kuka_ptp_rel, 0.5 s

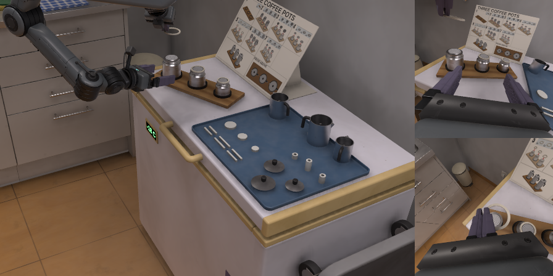R joints 80 -6 -119 97 -72 -56 14, 442 67 215, 69 7 -72, 8 -100 -2, 4. L joints 11 30 -109 94 71 -6 -152, 265 21 119, 84 -49 -22, -51 -86 0, 94. Torso joints 615. Base. Camera -1231 -519 951, 80 20 -57, 26 -97 3

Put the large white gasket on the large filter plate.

R: PTP_REL {A1 -7.27, A2 -0.92, A3 -5.90, A4 -10.14, A5 16.61, A6 -3.89, A7 -17.98}
R: GRIP(0.3)
L: PTP_REL {A1 0.06, A2 0.10, A3 0.00, A4 0.10, A5 -0.02, A6 -0.02, A7 -0.02}
